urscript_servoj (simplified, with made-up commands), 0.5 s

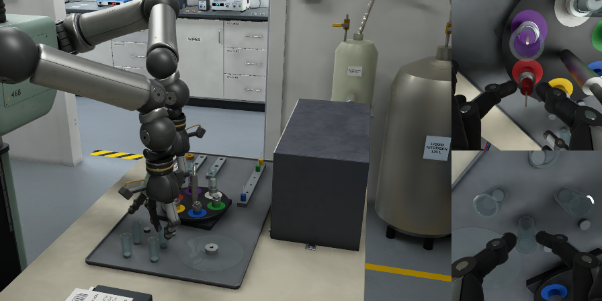R joints 110 23 -126 89 -62 19 8, 584 -165 55, 0 0 -100, -84 54 0, 21, tips 0 -21 145, 23 102 129, 0 18 146, -23 103 129. L joints 110 9 -117 90 -66 22 -45, 533 19 85, -3 -1 -100, 81 -59 -2, 21, tips 0 20 145, 23 -82 144, 0 -19 146, -23 -81 143. Torso joints 726. Base. Camera 1036 -1081 670, -29 88 -38, 95 31 0
right: servoj([1.9247, 0.4005, -2.2036, 1.5560, -1.0858, 0.3294, 0.1315])
right: rq_move(212)
right: set_thumb([0.000, -0.021, 0.145])
right: set_index([0.023, 0.102, 0.129])
right: set_middle([0.000, 0.018, 0.146])
right: set_ring([-0.023, 0.103, 0.129])
left: servoj([1.9267, 0.1494, -2.0401, 1.5731, -1.1529, 0.3776, -0.7864])
left: rq_move(212)
left: set_thumb([0.000, 0.020, 0.145])
left: set_index([0.023, -0.082, 0.144])
left: set_middle([0.000, -0.019, 0.146])
left: set_ring([-0.023, -0.081, 0.143])
set_torso([0.726])
set_base([0.000, 0.000, 0.0000])

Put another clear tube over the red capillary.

right: servoj([1.9670, 0.3990, -2.1816, 1.5712, -1.1217, 0.3609, 0.1406])
right: rq_move(248)
right: set_thumb([0.000, -0.011, 0.141])
right: set_index([0.023, 0.094, 0.136])
right: set_middle([0.000, 0.004, 0.141])
right: set_ring([-0.023, 0.095, 0.136])
left: servoj([2.0245, 0.2841, -2.0236, 1.6452, -1.2271, 0.4338, -0.7181])
left: rq_move(193)
left: set_thumb([0.000, 0.025, 0.145])
left: set_index([0.023, -0.102, 0.130])
left: set_middle([0.000, -0.023, 0.147])
left: set_ring([-0.023, -0.102, 0.130])
set_torso([0.727])
set_base([0.000, 0.000, -0.0003])
